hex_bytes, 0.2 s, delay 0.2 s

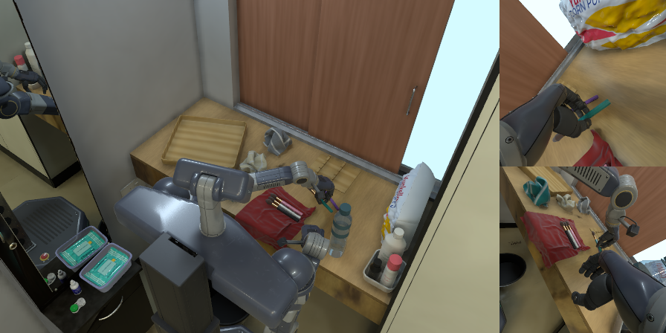R 179 1321 892, 1 100 9, 9 -9 99, 40, tips 15 19 124, 21 74 126, 4 74 125, -12 75 122, -28 77 109. L 275 1373 1145, 2 100 0, -88 2 -47, 8, tips 16 -33 124, 22 -56 126, 4 -57 125, -13 -54 122, -28 -53 109. Base. Camera 2235, -1 72 70, 100 1 0

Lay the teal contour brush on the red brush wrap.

80080080080080080094B80080080080080080080080080080080080080080080072C9297F97EF808728FFF800800800800800800800800800800800800800800800800800800
